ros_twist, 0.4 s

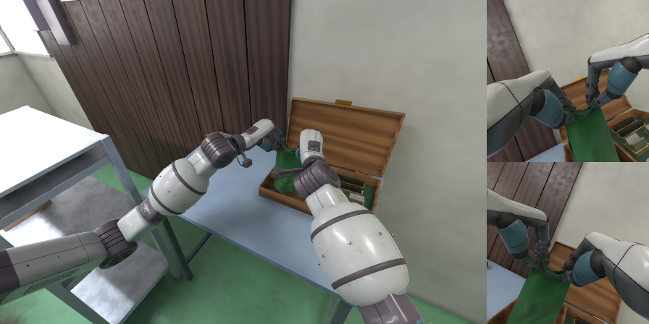R 926 -114 1094, 63 34 -70, 72 10 69, 0, tips 21 50 154, 31 65 156, 5 62 154. L 926 -35 1098, 62 -35 -70, -72 10 -69, 0, tips 21 -45 154, 31 -62 155, 4 -56 153. Base. Camera 289 -304 1554, 65 45 -61, 52 -85 -8

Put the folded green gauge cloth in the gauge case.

right_twist: {linear: {x: 0.053, y: 0.000, z: -0.039}, angular: {x: 0.01, y: 0.02, z: 0.00}}
right_gripper: {position: 0.001}
right_thumb: {thumb_x: 0.000, thumb_y: 0.000, thumb_z: 0.000}
right_index: {index_x: 0.000, index_y: 0.000, index_z: 0.000}
right_middle: {middle_x: 0.000, middle_y: 0.000, middle_z: 0.000}
left_twist: {linear: {x: 0.052, y: -0.002, z: -0.040}, angular: {x: -0.01, y: 0.02, z: 0.00}}
left_gripper: {position: 0.000}
left_thumb: {thumb_x: 0.000, thumb_y: 0.000, thumb_z: 0.000}
left_index: {index_x: 0.000, index_y: 0.000, index_z: 0.000}
left_middle: {middle_x: 0.000, middle_y: 0.000, middle_z: 0.000}
cmd_vel: {linear: {x: 0.000, y: 0.000}, angular: {z: 0.000}}
